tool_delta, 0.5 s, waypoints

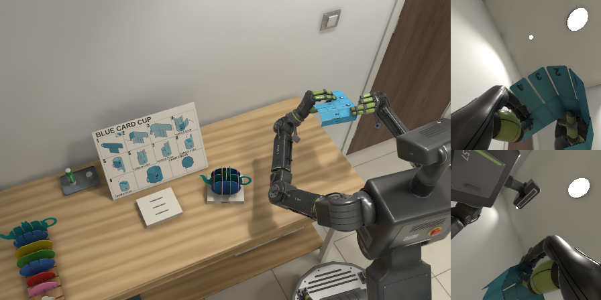R 512 1263 1189, -92 -11 -37, 32 -75 -58, 0, tips 14 39 124, 22 54 125, 6 53 125, -10 43 56, -22 41 51. L 450 1274 1262, 97 -15 16, 18 97 -18, 0, tips 15 -42 124, 22 -52 125, 6 -51 125, -10 -41 57, -22 -41 52. Base. Camera 1643, 3 79 62, 100 -3 0

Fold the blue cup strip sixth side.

R500500501500500501521t501490500i501512499m500511501r500498509l501498505 L499500500t506465479i497519491m499517489r499499499l500500500 B500500500
